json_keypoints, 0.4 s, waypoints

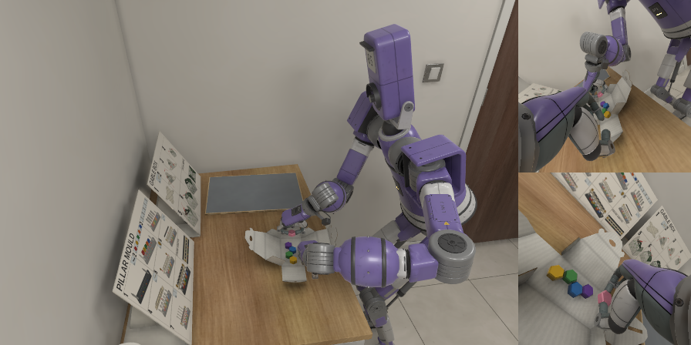R 444 41 40, -3 -22 -98, 99 -14 0, 11, tips 18 29 106, 18 64 108, 7 45 63, -10 43 56. L 435 280 117, -1 -14 -99, 4 99 -14, 10, tips 18 -29 106, 18 -65 108, 6 -43 74, -10 -40 66. Base. Camera 669 1012 948, -10 -84 -54, -99 13 -3
{"right": {"points": [447.6, 66.7, 157.4, 428.9, 42.9, 40.2, 459.9, 38.5, 40.3], "thumb": [17.7, 28.5, 106.5], "index": [17.7, 64.3, 108.4], "middle": [6.6, 45.2, 62.7], "ring": [-9.8, 42.9, 55.6]}, "left": {"points": [436.0, 297.3, 236.0, 435.9, 295.0, 115.1, 434.8, 265.1, 119.4], "thumb": [17.7, -29.0, 106.4], "index": [17.6, -65.2, 107.7], "middle": [6.4, -43.3, 74.1], "ring": [-9.9, -40.2, 65.9]}, "base": [0.0, 0.0, 0.000]}

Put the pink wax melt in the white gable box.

{"right": {"points": [447.7, 66.5, 119.2, 434.5, 41.7, 2.1, 454.3, 38.9, 2.2], "thumb": [17.7, 30.5, 106.0], "index": [18.1, 60.3, 106.4], "middle": [6.6, 44.4, 63.2], "ring": [-9.8, 43.0, 55.6]}, "left": {"points": [436.1, 297.3, 235.9, 435.9, 295.1, 114.9, 434.8, 264.9, 119.3], "thumb": [17.8, -28.9, 106.4], "index": [17.5, -65.0, 107.6], "middle": [6.4, -43.4, 74.3], "ring": [-9.9, -40.2, 66.0]}, "base": [-0.1, 0.0, 0.000]}
